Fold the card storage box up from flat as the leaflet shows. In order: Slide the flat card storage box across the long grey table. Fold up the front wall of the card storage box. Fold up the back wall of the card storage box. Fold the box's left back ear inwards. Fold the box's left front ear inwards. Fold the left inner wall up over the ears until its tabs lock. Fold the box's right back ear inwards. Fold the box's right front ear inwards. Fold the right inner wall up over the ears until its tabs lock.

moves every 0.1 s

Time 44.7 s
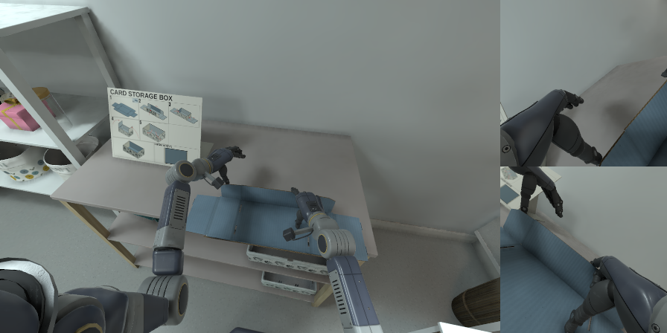C546 R539656353488589543493456589078t515485621i515612621m506544575r490540566l478539559e556635232 L485644387536587533454548425096t515512623i521396625m504394625r487393622l472396602e453631278

L499521487500503499500
L497511474501505498500
L500502468502511496500
Rm500503502 L505498468504517494500
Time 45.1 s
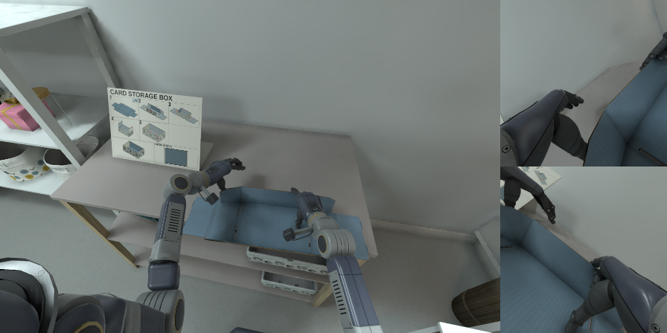C546 R539656353488589543493456589078t514484621i515611621m506543574r490540566l478539559e555635232 L485649378542585530448550431096t515512623i521396625m504394625r487393622l472396602e452633271

Ri502480506 L509496471504519493500t501501500
Rt502500500 L513497472503519493500
L518497475503517494500
Rm500502503 L523498479502513495500
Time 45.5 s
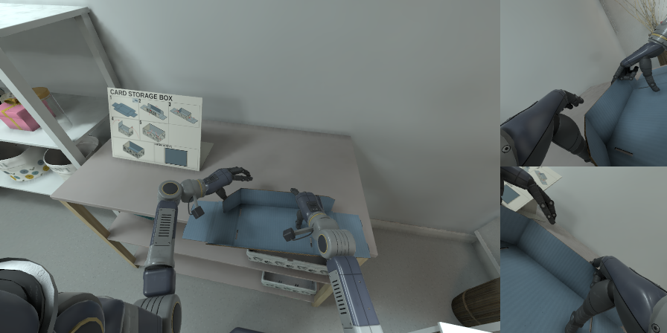C546 R539656353488589543493456590079t514483620i516610622m506544574r490540566l478539559e556635232 L491647365558579522437560451096t514513623i521396625m504394625r487393622l472396602e451633269

Ri501482505 L528499485500507497500
Rt503501501 L532500492t502499500
L533501501
Rt503500500 L532501509500500500500
